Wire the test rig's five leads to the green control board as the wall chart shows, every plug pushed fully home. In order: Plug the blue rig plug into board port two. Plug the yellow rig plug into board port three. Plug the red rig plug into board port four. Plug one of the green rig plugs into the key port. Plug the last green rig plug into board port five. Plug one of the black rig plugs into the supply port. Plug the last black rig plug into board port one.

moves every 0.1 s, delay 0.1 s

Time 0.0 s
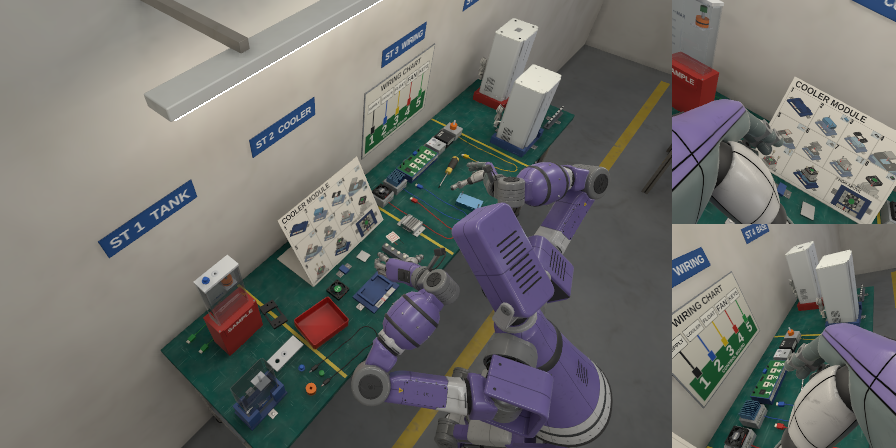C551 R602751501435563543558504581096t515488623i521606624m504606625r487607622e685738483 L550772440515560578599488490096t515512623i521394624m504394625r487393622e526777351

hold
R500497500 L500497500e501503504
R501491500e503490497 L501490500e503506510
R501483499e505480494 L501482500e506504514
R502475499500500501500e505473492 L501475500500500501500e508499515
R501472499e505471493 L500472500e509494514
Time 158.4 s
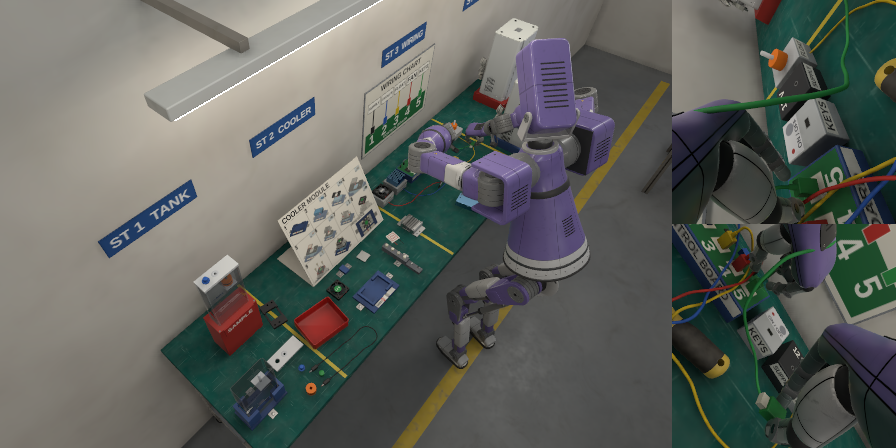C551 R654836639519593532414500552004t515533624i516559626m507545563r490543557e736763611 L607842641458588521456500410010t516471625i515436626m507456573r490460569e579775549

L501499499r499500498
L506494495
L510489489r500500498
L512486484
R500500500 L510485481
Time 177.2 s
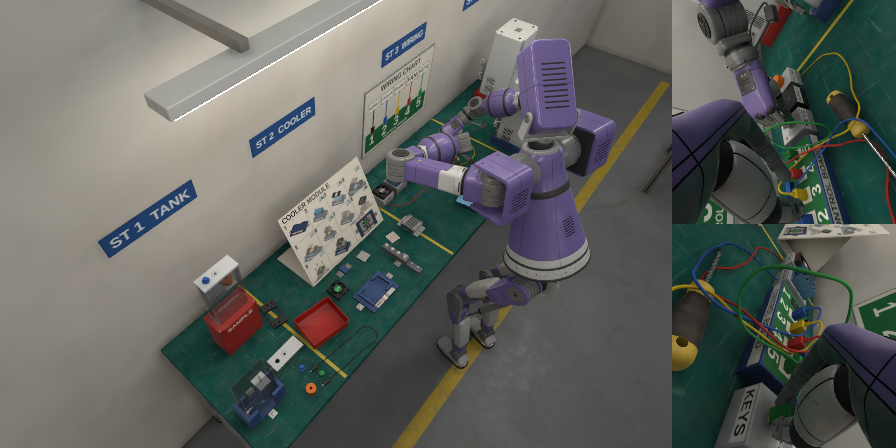C551 R622847652466591525424490435001t510535624i516559626m506545563r490543556e702768619 L611821601458588521456500410009t516471625i515436626m507456574r490459566e557766529

R502512501499502500500
R501509501
hold
R500509501
R500510501
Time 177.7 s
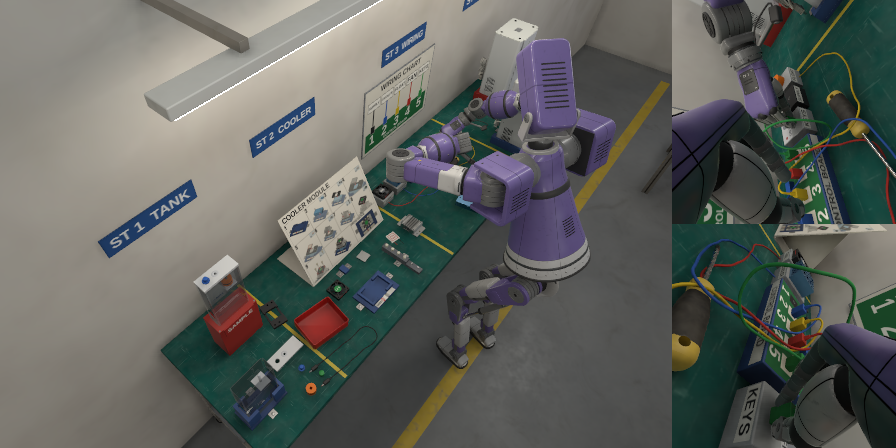C551 R622848653466591525423489437001t510535624i516559626m507545562r490544555e703769618 L611821601458588521456500410009t516471625i515436626m507456574r490459566e557766530

R500510501500499499500
hold
hold
R500508501
R500506501500500498500t507523491i504476489m500500502r500499503
R500503501501497497500t506506498i502493497m500499507r500499505
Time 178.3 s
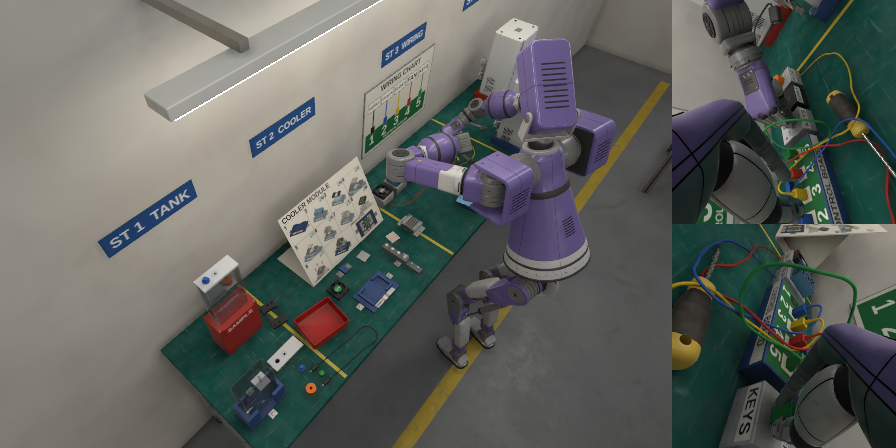C551 R622848653466591525424489436001t510535624i517559626m507545563r490543556e702769618 L611821601458588521456500410009t516471625i515436626m507456574r490459566e557766530

R500500500502495497500t505493500i499506499m500498508r500497508
R500499499502496497500t504491500i498508499m500500507r500499506
R500498500t503491501i497508500m500500506r500499505
Rt501495501i498504500m500500502r500499504
Rt500499500m500500502
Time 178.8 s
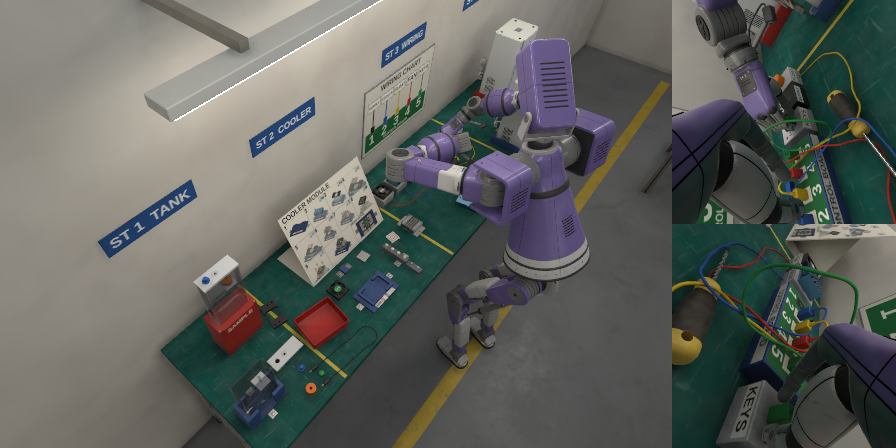C551 R622848653468591526427493432015t515526624i515568625m507543573r490541565e701767619 L611821601458588521456500410009t516471625i515436626m507456574r490459566e557766530

Rt500501500i500499500
hold
hold
Rr501500500
R500501499
hold
hold
R500501500r499500500
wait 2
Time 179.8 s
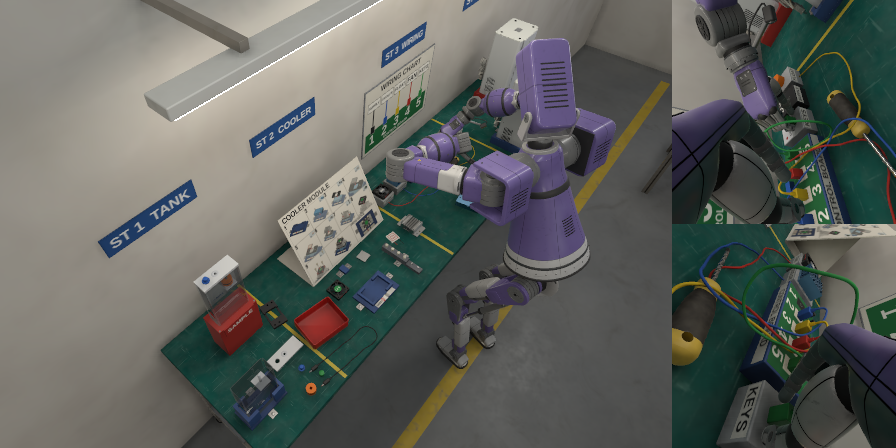C551 R622848653468591526427493432014t515526624i515567625m507544574r490540566e701767619 L611821601458588521456500410009t516471625i515436626m507456574r490459566e557766530

R503493498
R505483496r500501500e512483503
R508472495e517474504
R509465492
R510459489
R511453486r500499500
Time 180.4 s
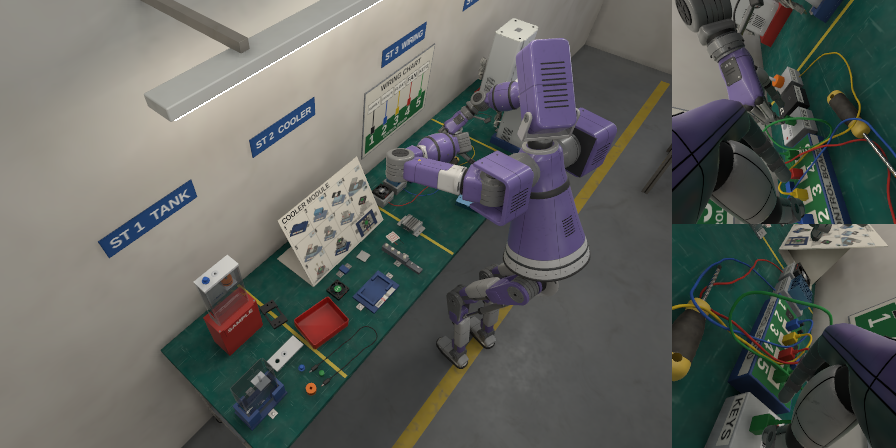C551 R626836650468591526427494432014t515527624i515567625m507544574r490541566e711754620 L611821601458588521456500410009t516471625i515436626m507456574r490459566e557766529

R513450482
R515448478
R516449477
R515452478e532479488
R512460482e526491490
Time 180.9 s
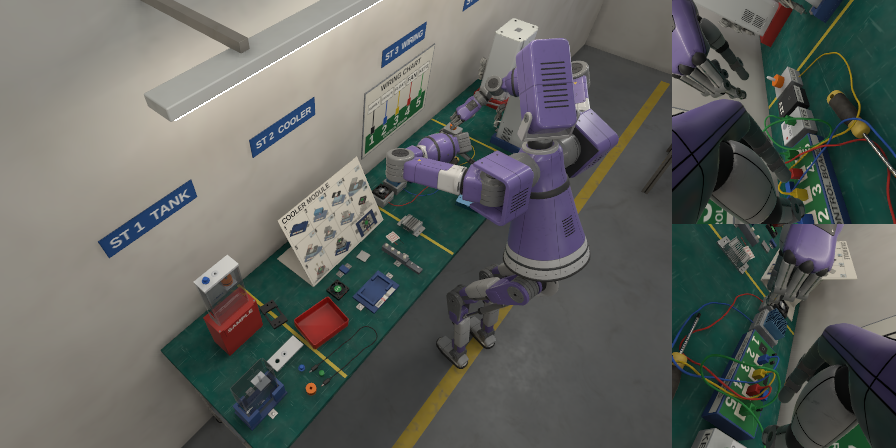C551 R633810640468591526426494433014t515527624i515567625m507544574r490540566e727738616 L611821601458588521456500410009t516471625i515436626m507456574r490459566e557766529

R509470487
R504484493
hold
hold
hold
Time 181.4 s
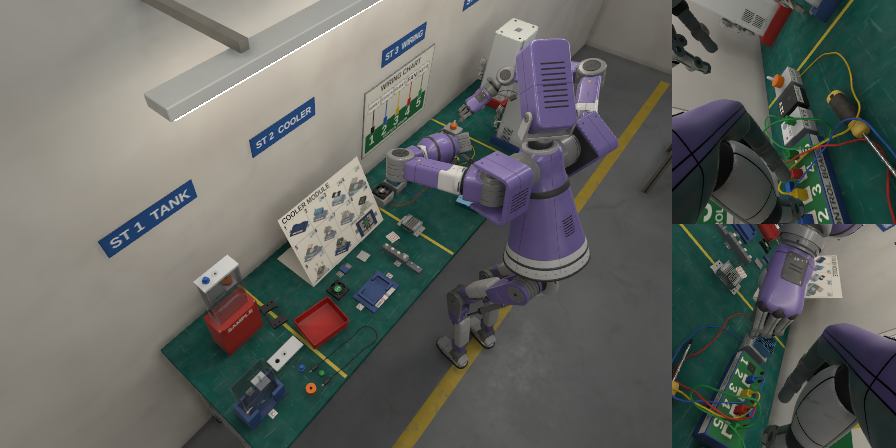C551 R636799635468591526427494432014t515527624i515567625m507544574r490540566e732736614 L611821601458588521456500410009t516471625i515436626m507456574r490459566e557766529

hold
hold
B500502501
B499504503
B498507504
B497510506
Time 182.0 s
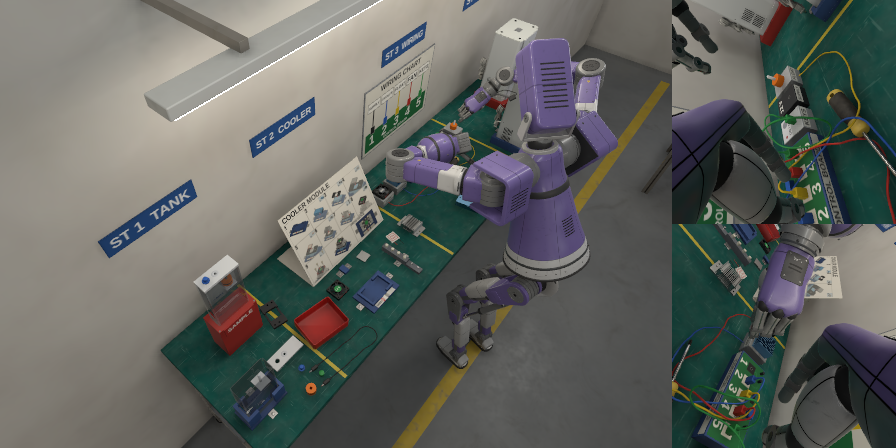C551 R635799634468591525427494432014t515527624i515567625m507544574r490540566e730736613 L610821600458588521456500410009t516471625i515436626m507456574r490459566e556766528

B496513508
B495516510
B494519512
B493522514
B492524515
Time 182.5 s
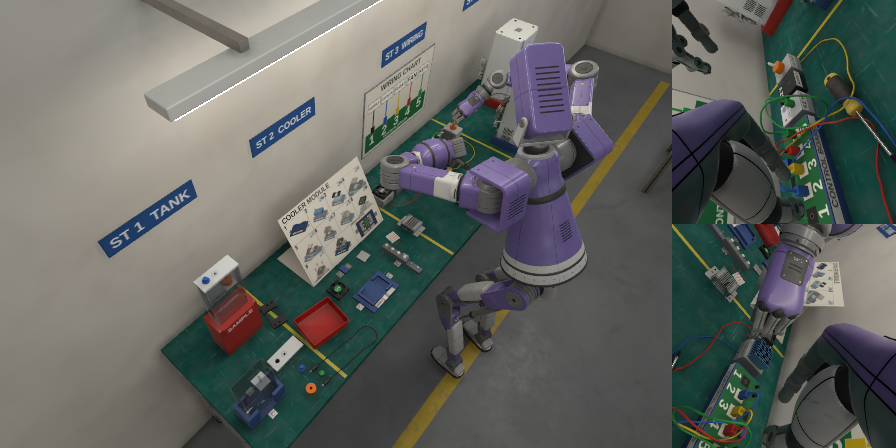C551 R625800626467591524429494429014t515527624i515567625m507544574r490540566e720736608 L601821592457588519459500409009t516471625i515436626m507456574r490459566e549766516

B492526516
B491528518
B491530520
B490532521
B489535522
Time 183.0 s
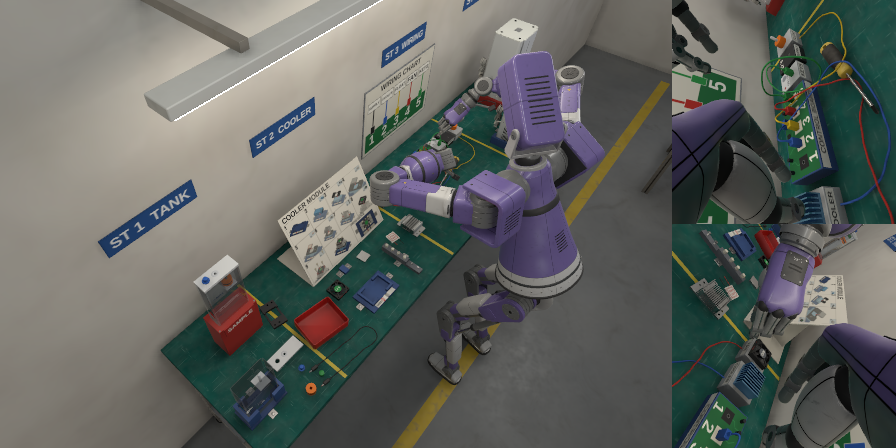C551 R608799611466591522434494425014t515527624i515567625m507544574r490540566e703736599 L587821575456588516465500406009t516471625i515436626m507456574r490459566e539766496

B489536522
B488537523
B488538524
B487539525
B487540526
